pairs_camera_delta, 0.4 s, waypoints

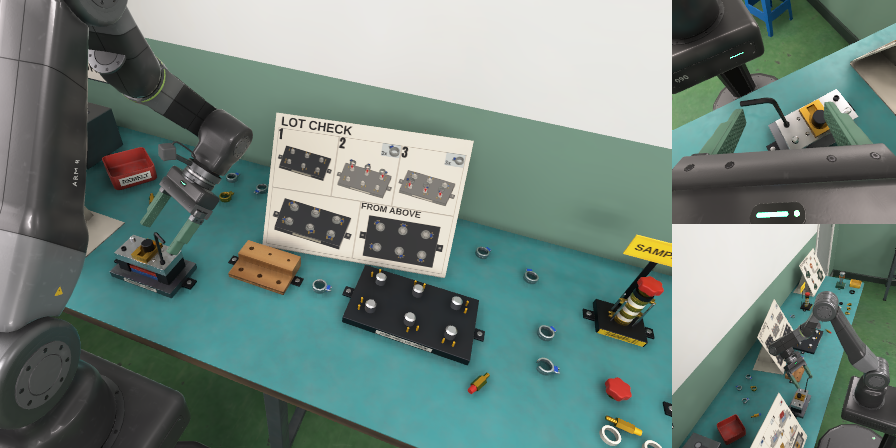R -332 19 805, -57 82 3, -71 -51 49, 90. Base. Camera 716, 5 -73 -68

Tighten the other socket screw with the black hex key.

position x=-2 y=+0 z=-5 rotation rx=+2.4 ry=+22.1 rz=+11.6 | base forward=+0 left=+0 turn_left=+0.0
